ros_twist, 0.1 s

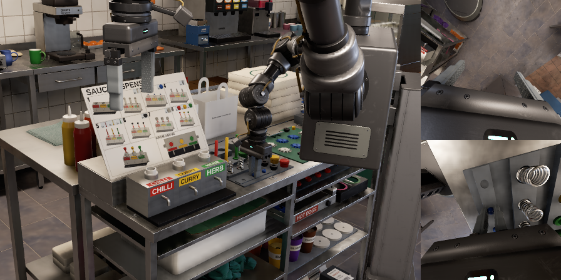R 344 -389 16, 0 0 -100, 87 -48 0, 15. L 387 501 523, 0 0 -100, 0 100 0, 110. Base. Camera 23 1252 746, 27 -90 -34, -95 -30 3

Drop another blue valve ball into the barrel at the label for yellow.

right_twist: {linear: {x: -0.003, y: 0.010, z: 0.077}, angular: {x: 0.00, y: 0.00, z: 0.00}}
right_gripper: {position: 0.012}
left_twist: {linear: {x: 0.000, y: 0.000, z: 0.000}, angular: {x: 0.00, y: 0.00, z: 0.00}}
left_gripper: {position: 0.110}
cmd_vel: {linear: {x: 0.000, y: 0.000}, angular: {z: 0.00}}
